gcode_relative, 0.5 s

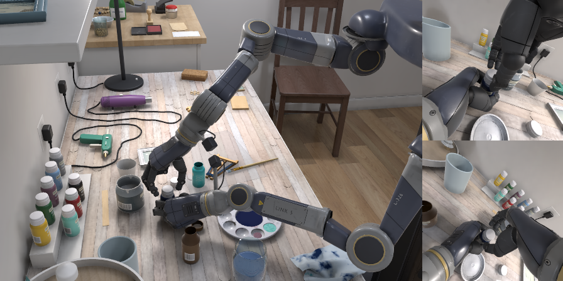R 658 -5 101, 0 0 -100, 99 14 0, 44, tips 15 17 124, 23 76 125, 6 76 125, -10 40 66, -21 39 60. L 670 -28 29, 43 -74 -53, -88 -46 -7, 0, tips 19 -39 121, 22 -50 122, 6 -51 122, -11 -44 55, -22 -42 51. Camera 693 847 768, -14 -84 -53, -99 16 2

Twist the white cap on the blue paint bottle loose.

T1 G91 G1 X-0.8 Y0.0 Z-6.0 A0.0 B0.0 C0.0 S38.9
T1 M100 (thumb) -0.1 5.2 0.0
T1 M100 (index) 0.0 -3.2 0.0
T1 M100 (middle) 0.0 -4.2 -0.1
